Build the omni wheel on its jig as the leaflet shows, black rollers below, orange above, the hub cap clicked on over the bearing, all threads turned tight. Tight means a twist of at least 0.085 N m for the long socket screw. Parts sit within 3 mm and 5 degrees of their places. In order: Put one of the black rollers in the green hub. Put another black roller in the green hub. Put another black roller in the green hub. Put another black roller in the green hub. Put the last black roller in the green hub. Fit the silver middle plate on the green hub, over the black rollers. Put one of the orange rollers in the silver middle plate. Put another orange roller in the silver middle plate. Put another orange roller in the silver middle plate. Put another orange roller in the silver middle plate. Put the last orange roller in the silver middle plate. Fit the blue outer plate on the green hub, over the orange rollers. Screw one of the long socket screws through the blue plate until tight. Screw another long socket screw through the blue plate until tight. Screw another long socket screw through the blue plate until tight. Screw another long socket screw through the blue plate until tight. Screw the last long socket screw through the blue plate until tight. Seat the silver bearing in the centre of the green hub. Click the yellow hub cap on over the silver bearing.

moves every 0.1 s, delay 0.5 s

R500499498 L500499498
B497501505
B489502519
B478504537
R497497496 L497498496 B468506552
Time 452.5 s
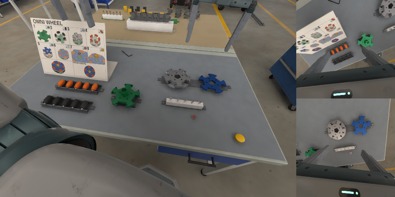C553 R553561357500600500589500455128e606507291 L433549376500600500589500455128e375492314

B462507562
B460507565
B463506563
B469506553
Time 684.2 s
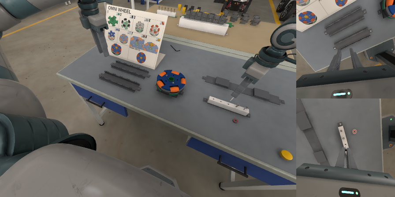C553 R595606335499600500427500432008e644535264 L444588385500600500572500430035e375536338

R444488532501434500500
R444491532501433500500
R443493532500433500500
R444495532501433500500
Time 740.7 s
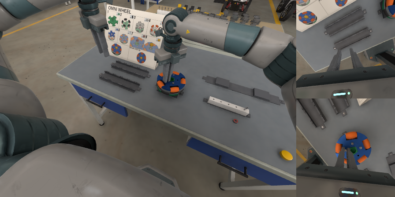C553 R522610361500600500594500535009e589545308 L445588385500600500572500430035e375536338

R501499499501572500500
R501499499501573500500
R501499498500573500500
R501499498500572500500
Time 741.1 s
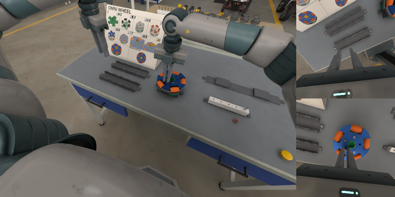C553 R522611361500600500588500453009e589544308 L445588385500600500572500430035e375536338

R501499498500572500500e498493500
R501499498501572500500
R501499498501572500500
R501499498500572500500
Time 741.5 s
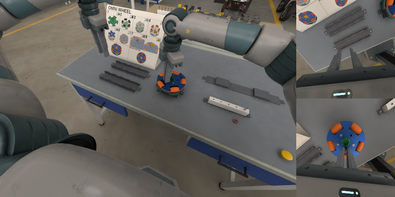C553 R522611361500600500523500403009e589543308 L445588385500600500572500430035e376536338

R501499498500572500500
R500499498500572500500
R500499498500572500500
R500499498500572500500
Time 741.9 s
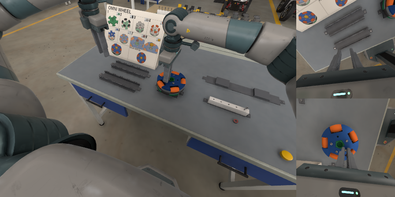C553 R522611361500600500441500419009e589541308 L445588385500600500572500430035e376536338

R500498498500572500500
R500498498500572500500
R500498498500573500500
R500498498500573500500
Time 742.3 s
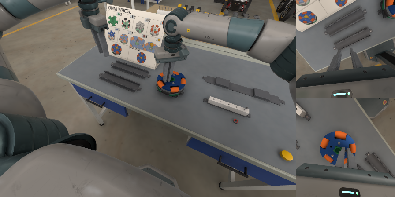C553 R522611361500600500400500491009e589539307 L445588385500600500572500430035e376536338

R500498498500572500500
R500498498500571500500
R500498498500555500500e495486499
R500498498500532500510e495486499
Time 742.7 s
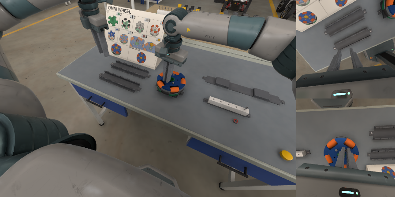C553 R522611361500600500428500569009e589537307 L445588385500600500572500430035e375536338

R500498498500496500508
R500498499500463500500
R501499499500440500500
R501500499500431500500
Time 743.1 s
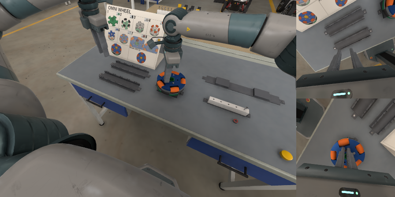C553 R522611361500600500505500600009e588535307 L445588385500600500572500430035e375536338

R501500499500430500500
R501499499500430500500
R500499499500430500500
R501499499500430500500
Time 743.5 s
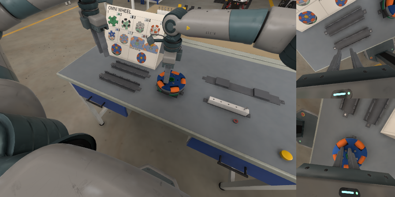C553 R522610361500600500516500599017e588531307 L445588385500600500572500430035e376536338

R501499499500430500500
R501499498500430500500
R500499498500430500500
R500499498500430501500
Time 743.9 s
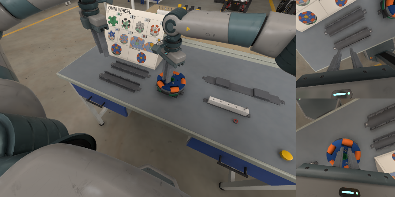C553 R522610361500600500439500579017e588535307 L445588385500600500572500430035e375536338

R500499499500430501500
R501500499500429500500
R500499499500429500500
R500499498500430500500
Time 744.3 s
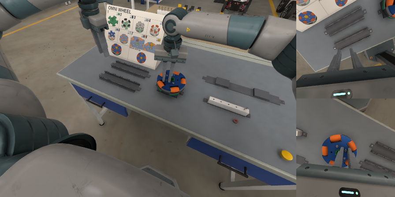C553 R522611361500600500400500509017e589537308 L445588385500600500572500430035e375536338

R500499498500430500500
R501500498500430500500
R500499499500430500500
R500499499500430500500
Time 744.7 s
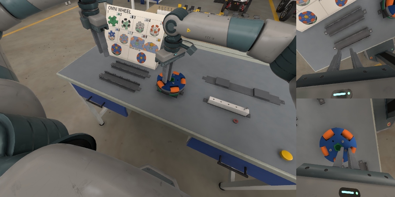C553 R522611361500600500426500432017e589540308 L445588385500600500572500430035e375536338

R500499499500430500500
R501499499500429500500
R501499499500430500500
R501499498500430500500
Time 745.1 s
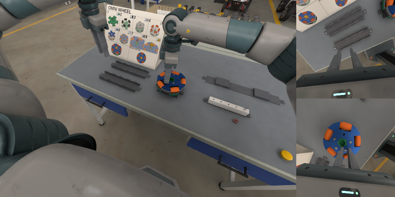C553 R522611361500600500501500400017e589542308 L445588385500600500572500430035e375536338

R500499498500430500500
R500499498500430500500
R500499499500429500500
R500499499500430500500
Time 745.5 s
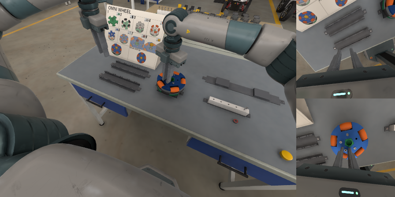C553 R522611361500600500574500433017e589543308 L445588385500600500572500430035e375536338

R500499499501446500500
R500499499501468500483
hold
R500499498500497500500
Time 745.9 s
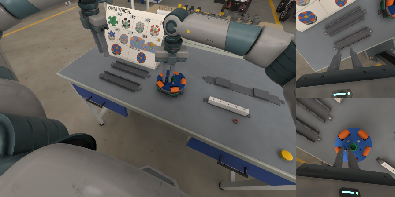C553 R522611361500600500600500510017e590544308 L445588385500600500572500430035e375536338

hold
hold
R500499498500524500500
R500499498500548500500
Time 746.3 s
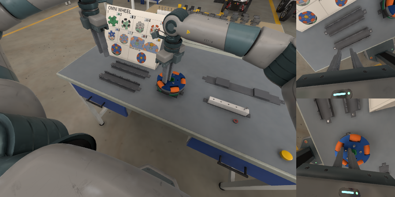C553 R522611361500600500572500569009e590545308 L445588385500600500572500430035e375536338

R500499498500567500500
R500499498500571500500
R500499498500572500500
R500499498500572500500e498495500
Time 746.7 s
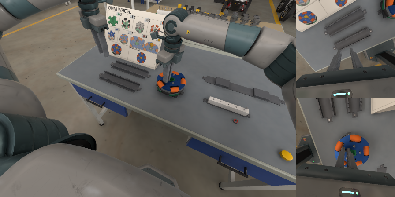C553 R522611361500600500571500571008e590545308 L445588385500600500572500430035e375536338

R500499498500572500500
R500499498500572501500
R500499498500572501500
R500499498500572501500
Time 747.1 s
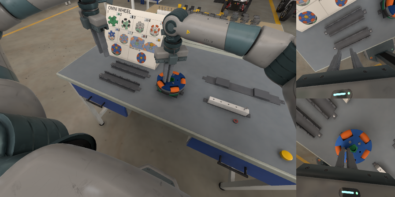C553 R522611361500600500600500504008e589544308 L445588385500600500572500430035e375536338

R500499498500572500500
R500499498500572500500
R500499498500572500500
R500499498500572501500
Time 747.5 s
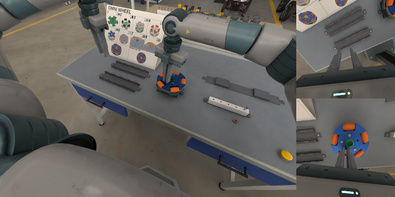C553 R522611361500600500569500427008e589543308 L445588385500600500572500430035e375536338

R500499498501573500500
R500498498501573500500
R500498498500572500500
R500498498500572501500
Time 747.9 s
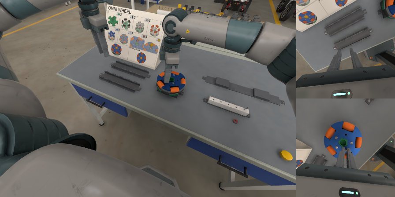C553 R522611361500600500491500400008e589541308 L445588385500600500572500430035e375536338

R500498498500572501500e497491500
R500498498500572500500
R500498498500572500500
R500498499500572500500
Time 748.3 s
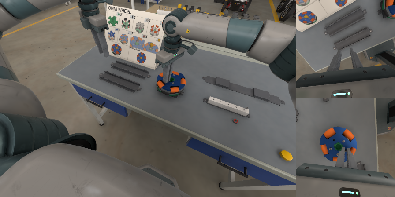C553 R522611361500600500419500442008e589540308 L445588385500600500572500430035e375536338

R500498499500572500500
R500498499500572500500
R500498499500572500500
R500498499500573500500
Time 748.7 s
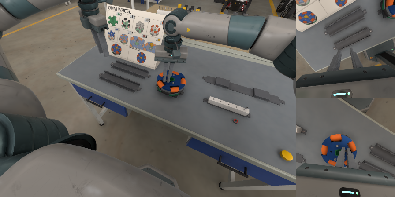C553 R522611361500600500403500523008e589537307 L445588385500600500572500430035e375536338

R500498499500572500500
R501498499501556500500
R501498498500532500510
R501498498500496500509
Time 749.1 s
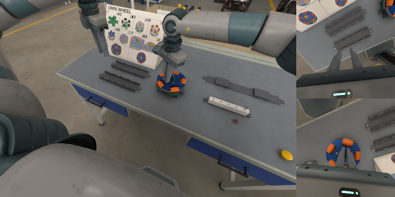C553 R522611361500600500453500588008e588534307 L445588385500600500572500430035e375536338

R501498499500463500500
R501499499500440500500
R501500499500431500500
R500500498500429500500
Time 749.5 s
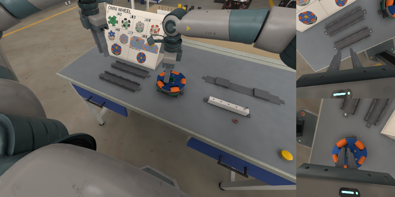C553 R522611361500600500527500596009e587531307 L445588385500600500572500430035e375536338

R500499499501430500500
R500499498500430500500
R500499499500430500500
R501499499500430500500
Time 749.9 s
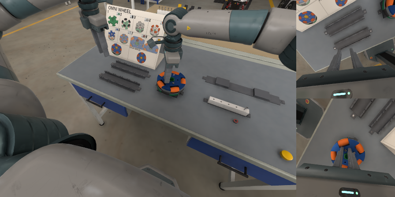C553 R522610361500600500487500599017e588532307 L445588385500600500572500430035e375536338

R500499499500430500500
R501499498500430500500
R500500498500429500500
R500499498500429500500
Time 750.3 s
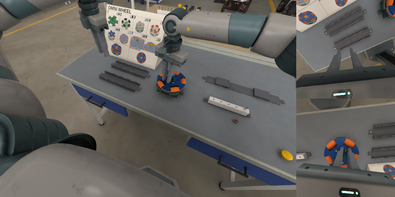C553 R522611361500600500418500557017e589535307 L445588385500600500572500430035e375536338

R500499499500430500500
R500499499500430500500
R501499499500430500500
R501499499500430500500
